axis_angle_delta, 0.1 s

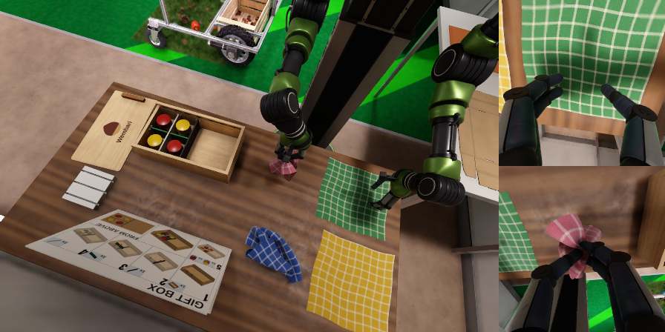R 398 -132 153, 0 0 -100, 0 -100 0, 0, tips 0 -7 146, 12 5 147, -12 6 148. L 378 216 63, 12 -19 -97, -99 -1 -12, 56, tips 0 37 146, 12 -35 146, -12 -36 146. Base. Camera 777 -179 813, -41 -8 -91, -34 94 7

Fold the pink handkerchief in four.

right position: 0.0 -1.0 0.1; rotation: -0.97 0.26 -0.03 0.1; thumb: 0.0 1.7 -0.9; index: 0.0 -1.3 -0.6; middle: 0.0 -1.5 -0.7
left position: -0.1 -4.2 0.8; rotation: -0.99 0.10 -0.06 8.0; gripper: 5.6; thumb: 0.0 0.0 0.0; index: 0.0 0.0 0.0; middle: 0.0 0.0 0.0
base: 0.0 0.0 0.0
